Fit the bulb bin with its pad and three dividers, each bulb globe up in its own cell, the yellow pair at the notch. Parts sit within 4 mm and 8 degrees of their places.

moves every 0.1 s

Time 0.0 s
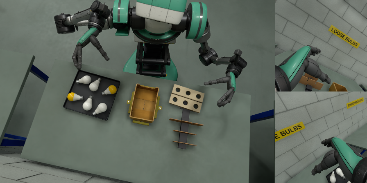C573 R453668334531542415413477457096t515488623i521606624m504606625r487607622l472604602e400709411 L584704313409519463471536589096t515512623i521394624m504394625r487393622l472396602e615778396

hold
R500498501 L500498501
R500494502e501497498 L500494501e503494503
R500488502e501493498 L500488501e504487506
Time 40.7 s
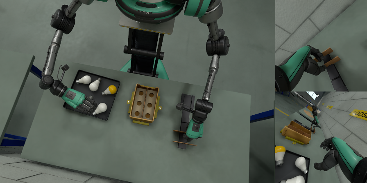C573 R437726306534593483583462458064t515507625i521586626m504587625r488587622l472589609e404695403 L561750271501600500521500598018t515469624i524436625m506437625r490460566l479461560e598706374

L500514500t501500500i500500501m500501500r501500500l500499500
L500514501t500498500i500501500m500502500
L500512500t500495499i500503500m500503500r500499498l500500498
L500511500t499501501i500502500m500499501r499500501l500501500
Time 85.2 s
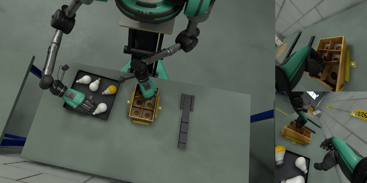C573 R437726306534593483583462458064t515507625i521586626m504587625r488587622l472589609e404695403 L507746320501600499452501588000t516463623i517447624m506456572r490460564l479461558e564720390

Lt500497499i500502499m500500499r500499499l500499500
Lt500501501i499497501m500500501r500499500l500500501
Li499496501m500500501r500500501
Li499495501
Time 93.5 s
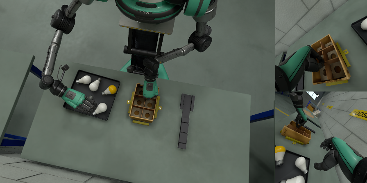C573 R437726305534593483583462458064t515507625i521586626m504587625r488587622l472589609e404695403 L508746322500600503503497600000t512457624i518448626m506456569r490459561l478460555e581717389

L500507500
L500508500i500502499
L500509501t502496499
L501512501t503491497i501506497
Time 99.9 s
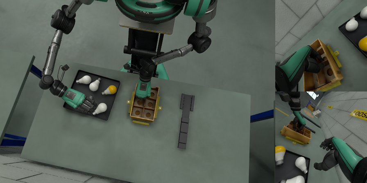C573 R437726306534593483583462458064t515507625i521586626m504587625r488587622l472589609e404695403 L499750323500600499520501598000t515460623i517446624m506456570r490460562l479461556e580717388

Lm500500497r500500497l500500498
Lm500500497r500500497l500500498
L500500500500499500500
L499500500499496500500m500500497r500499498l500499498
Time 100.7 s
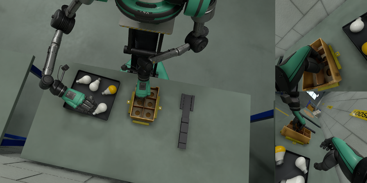C573 R437726306534593483583462458064t515507625i521586626m504587625r488587622l472589609e404695403 L499750324500600499509501600000t515460623i517446624m506455564r490459557l479459552e576718389

Lt501494498i501507498
Lt500498499i500502499m500501501r501500500
Lt500501500i500499500l500501501
Lt500501500i500498500
Lt500501500i500498500
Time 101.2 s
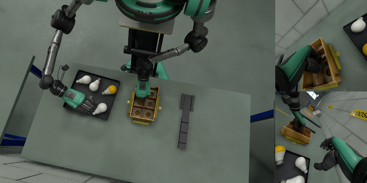C573 R437726306534593483583462458064t515507625i521586626m504587625r488587622l472589609e404695403 L499750323500600499507501600000t515461623i517445625m506456564r491459557l478459552e576719389

Lt500502500i499498500
Lt500503500i499497500
Lt500504500i499497500m500500502r499501502l501500502
Lt500504501i499496501m500502504r499501504l500500503
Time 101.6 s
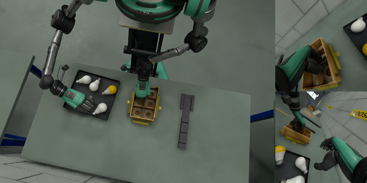C573 R437726306534593483583462458064t515507625i521586626m504587625r488587622l472589609e404695403 L499750323500600499507501600000t515464623i516442624m506456565r491459558l478460553e576719389

Lt500504501i499496501m500500507l500501503
Lm500500505r500499504
Lm500500503r500499504l500500502
Lm500500502l501500502
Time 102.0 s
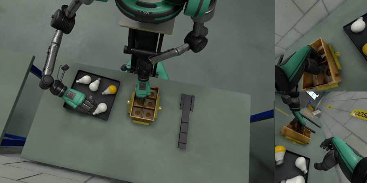C573 R437726306534593483583462458064t515507625i521586626m504587625r488587622l472589609e404695403 L499750323500600499507501600006t515468624i515438625m506457571r490459563l478461556e576719389

Lm500500502
Lm500500502r500501501l500500502
L500497500m500499502r500501501l500500502
L500493500r500501501e501499496
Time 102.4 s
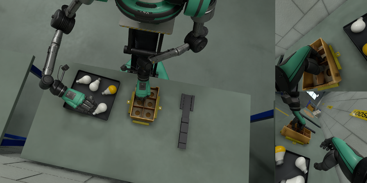C573 R437726306534593483583462458064t515507625i521586626m504587625r488587622l472589609e404695403 L499750323500600499507501600006t515468624i515438626m507457574r490460565l478461559e576719389

L500488500
L500485500r500500501
L500481500
L500478500
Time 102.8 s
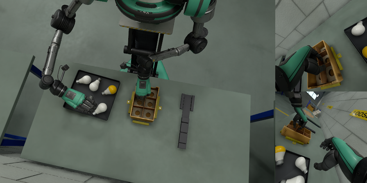C573 R437726306534593483583462458064t515507625i521586626m504587625r488587622l472589609e404695403 L499743323500600499507501600006t515468624i515438626m507456574r490460566l478461559e575718388

L499478500
L499481500
L500487500
L500492500
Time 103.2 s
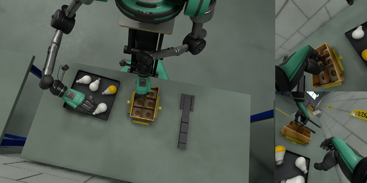C573 R437726306534593483583462458064t515507625i521586626m504587625r488587622l472589609e404695403 L499736323500600499507501600006t515468624i515438626m507456574r490460566l479461559e573718386

L500496500
hold
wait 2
Rt500498500i499503500m500494499r500498500
Rt500492500i498510500m500478490r500484496l501493501
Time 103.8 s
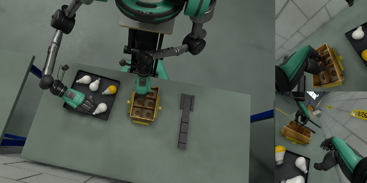C573 R437726306534593483583462458064t515507625i521587626m504585625r488587622l472589609e404695403 L499735323500600499507501600006t515468624i515438626m507456574r490460566l479461559e573718385

Rt500485500i496514500m501464472r501461478l504467496
Rt500483498i495515498m502466460r502459459l507451474
Ri496509498m502481462r502472455l505462454
Rr501491471l502485460
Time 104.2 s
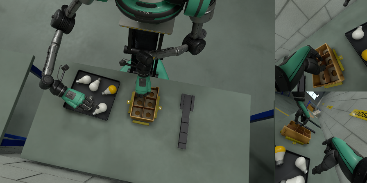C573 R437726306534593483583462458070t515489623i515604624m506544580r490540576l479537574e404695403 L499735323500600499507501600006t515468624i515438626m507456574r490460566l479461559e573718385

Rl499500477
Rm500500497l500501494
Rr501500498l501500498
Rr501500498l501500498
Rr500500498
Rr500500498
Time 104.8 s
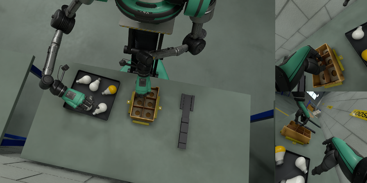C573 R437726306534593483583462458072t515488623i515605624m506544574r490540568l479538560e404695403 L499735323500600499507501600006t515468624i515438626m507456574r490460566l479461559e573718385

R499502503502500501500t500511502i500496502r500501498l500501499 L504499499500502500500t500505500i500495500
R497508510506499502500t500517502i500490502 L511498496499506501500t500511500i500490500
R494515518510499503500t500516501i500489501 L520497494498510502500t500515500i500485500
R492521524514499504500t500510500i500491500 L529496492497514503500t500517500i499483500
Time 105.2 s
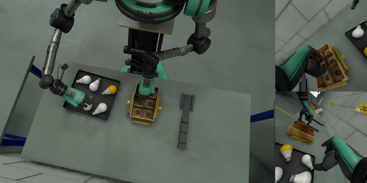C573 R435730310532594491584468456052t515503625i515595627m506544574r490540566l479539559e403694404 L503735322498600498515503599021t515478624i515428626m507456574r490460566l479461559e579717386

R491524528517499505500i500495499 L534495490496517504500t500515500i499485500e552484503
R490526530518498505500t500504500i500502500 L535494489496518504500i500491500e555478503
R490526530518498505500t501513500i501492501m500500498r500500498l500500499 L535494489496518504500e553473504
R490526529517498506500t500499500i500498499m500499500r499500500l500499500 L534494489496518504500
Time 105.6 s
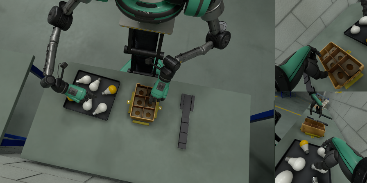C573 R431742325524595519587487452037t515514625i515588627m506544573r490540565l479539559e401693407 L519733317491599493543510590043t515493625i515414626m507456574r490460566l479461559e601709387

R491524526515498505500t500496500i500500499 L534495490496517504500
R493518520512499504500i499500499m500500501r500500501l500500501 L535494490497517504500
R495511513508500502500i500498500 L535494489497518504500
R498505506504500501500 L534494489496518504500
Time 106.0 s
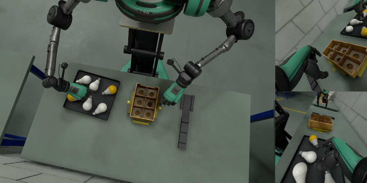C573 R428748333520592533588499452043t515507624i515587625m506544574r490540566l478539560e400692407 L533731312484598491564517575043t515493624i515414626m507456574r490460566l479461559e621691388

L534495489496518504500
L534495489497517504500e525446492
L535494488497517504500e515462496
L535494487497517504500e506486503
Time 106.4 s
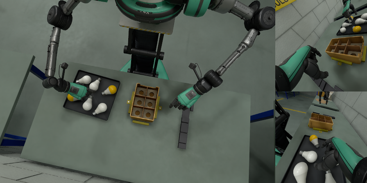C573 R428749333519592534588499452043t515507624i515587626m506544574r490540566l478539560e400692407 L548729307477597491580524556043t515493624i515414626m507456574r490460566l479461559e632670385

L534495488497517504500
L534495490496518504500
L534495490496518504500
L534495490496518504500
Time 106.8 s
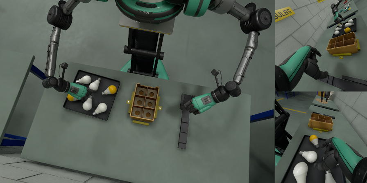C573 R428749333519592534588499452043t515507624i515587626m506544574r490540566l478539560e400692407 L562727302469595493589532533043t515493624i515414626m507456574r490460566l479461559e630676387

L534495490497518503500
L533495489497518503500
L529496490497516503500
L523497493498513502500
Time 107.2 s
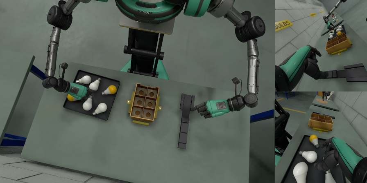C573 R428749333519592534588499452043t515507624i515587626m506544574r490540566l478539560e400692407 L574725298463593496592537511043t515493624i515414626m507456574r490460566l479461559e626681381

L515498496499508501500
L506499498499504500500
hold
L500500501
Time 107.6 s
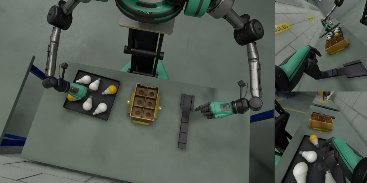C573 R428749333519592534588499452043t515507624i515587626m506544574r490540566l478539560e400692407 L577725297462592497592538503043t515493624i515414626m507456574r490460566l479461559e624682377

hold
hold
hold
R502508503
R503515505t500502500i500498500
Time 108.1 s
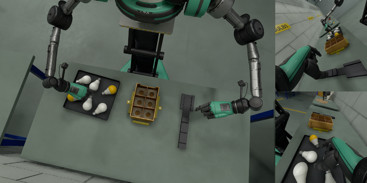C573 R428749333519592534588499452043t515507624i515587626m506544574r490540566l478539560e401693407 L578725297462593497593538503043t515493624i515414626m507456574r490460566l479461559e624682377

R503518506
R503516506t500506500i500494500m500500498r500500498l501500499
R503514506t500503500i500497500m501500500r500500499l501500500
R503513505t500503500i500496500m500499500
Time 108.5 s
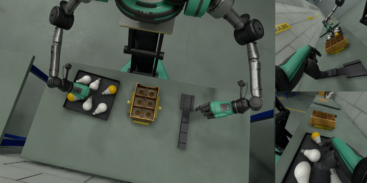C573 R429757336519592534588499452037t515511624i515582626m506544573r490540565l479539559e402695409 L578725297462593497593538503043t515493624i515414626m507456574r490460566l479461559e624682377

R503512505t499500500i500501500m500500501r500500501
R502511504i500501500
R501507502
Rt501500500
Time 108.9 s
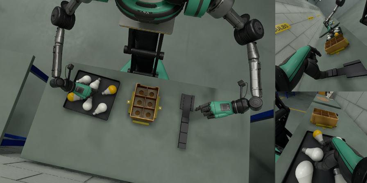C573 R430761337519592534588499452037t514511625i515582626m506544574r490540566l479539560e403696409 L578725297462593497593538503043t515493624i515414626m507456574r490460566l479461559e624682377

Rt501500500
Rt501502500i500498500
Rt500504500i500495500
Rt500504500
Rt500504500i500495500
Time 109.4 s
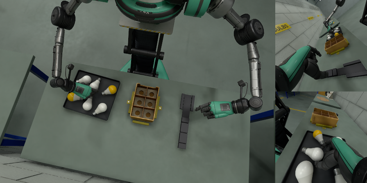C573 R430761337519592534588499452031t515515625i515578626m506544574r490540566l479539560e403696410 L578725297462593497593538503043t515493624i515414626m507456574r490460566l479461559e624682377

Rt500504500i500495500
Rt500504500i500495500
Rt500502500i500498500
Rt500506499i500494499m500500498r500500498l500500498
Rt500511498i501489498m500500497r500500497l500500497
Rm500500497
Rt501513498i502487498m500500497r500500497l501500497
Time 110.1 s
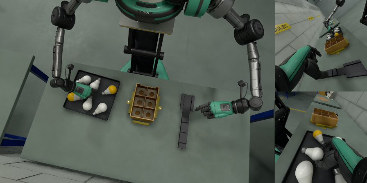C573 R430761337519592534588499452027t515517624i515575625m506544571r490540563l479539557e403696410 L578725297462593497593538503043t515493624i515414626m507456574r490460566l479461559e624682377

Rm500500497r500500497
Rm500500497r500500497l501501498
Ri501488498m500500497r500500497l500500498
hold
R500498501m500500497r500501497l500500498
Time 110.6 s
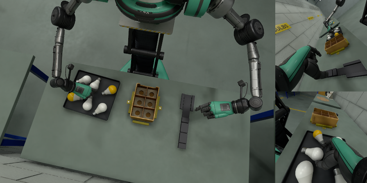C573 R430761337519592534588499452027t515517624i515574625m506544567r491540559l479539554e403696410 L578725297462593497593538503043t515493624i515414626m507456574r490460566l479461559e624682377

R500490500
R501482500500500501500m500500497l500501498
R504475498498500502500m500501498r499501499
R507472497496501503500
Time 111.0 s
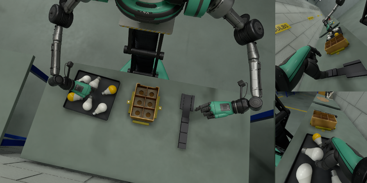C573 R431753337517593532588500452027t515517624i515574625m506544563r490541557l479540552e401694411 L577725297462593497593538503043t515493624i515414626m507456574r490460566l479461559e624682377

R515471493493503506500
R523471490490504509500m500501499r500501499l500501499
R527471489488505511500
R529472489487505511500
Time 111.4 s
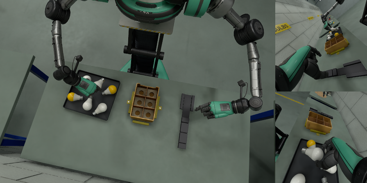C573 R439743333507598519585504447027t515517624i515574625m506545563r490542556l478541551e398691415 L577725297462593497593538503043t515493624i515414626m507456574r490460566l479461559e624682377

R529473488487505511500
R529474487487505511500
R529476487487506511500
R530478487487506511500
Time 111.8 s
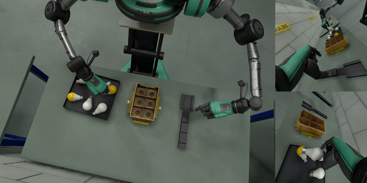C573 R452731326489599499579508439028t515517624i515574625m506546562r490542556l478541551e398690413 L577725297462593497593538503043t515493624i515414626m507456574r490460566l479461559e624682377

R531481487487505511500
R531483486487505511500
R531486486487505511500
R532489486486505512500
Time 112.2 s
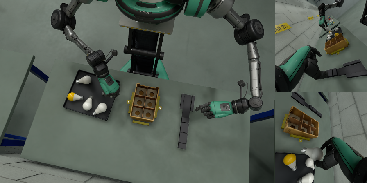C573 R464724319472594482572508432028t515517624i515574625m506546562r490542556l478541551e404695405 L578725297462593497593538503043t515493624i515414626m507456574r490460566l479461559e624682377

R533492485486505512500
R533495484486505511500
R534498484487505511500
R535501484487506512500
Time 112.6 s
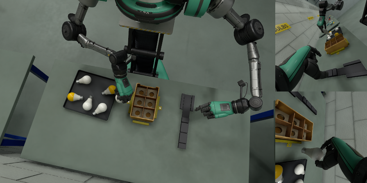C573 R478722312455583468566506425028t515517624i515574625m506546562r490542556l478541551e416702394 L578725297462593497593538503043t515493624i515414626m507456574r490460566l479461559e624682377

R535503483487506512500
R535506483487505512500
R534507484487504511500
R531507485488504510500
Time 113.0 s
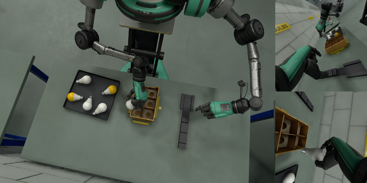C573 R492724304440568458559503419028t515517624i515574625m506546562r490542556l478541551e433705385 L578725297462593497593538503043t515493624i515414626m507456574r490460566l479461559e624682377

R524505488490503508500
R517504492493502506500
R508502496
hold
